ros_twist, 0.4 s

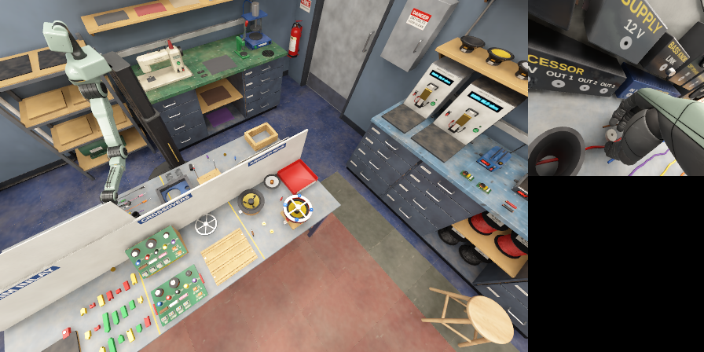R 507 589 877, 1 1 -100, 80 61 2, 30, tips 19 31 148, 31 80 150, 8 81 150, -13 48 80. Base. Camera 195 1537 2249, -39 -34 -85, -68 73 2

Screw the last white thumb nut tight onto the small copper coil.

twist: {linear: {x: 0.001, y: 0.001, z: -0.018}, angular: {x: 0.00, y: 0.00, z: 0.00}}
gripper: {position: 0.029}
thumb: {thumb_x: 0.002, thumb_y: 0.002, thumb_z: 0.000}
index: {index_x: 0.000, index_y: 0.000, index_z: 0.000}
middle: {middle_x: 0.000, middle_y: 0.000, middle_z: 0.000}
ring: {ring_x: 0.000, ring_y: 0.000, ring_z: 0.000}
cmd_vel: {linear: {x: 0.000, y: 0.000}, angular: {z: 0.000}}
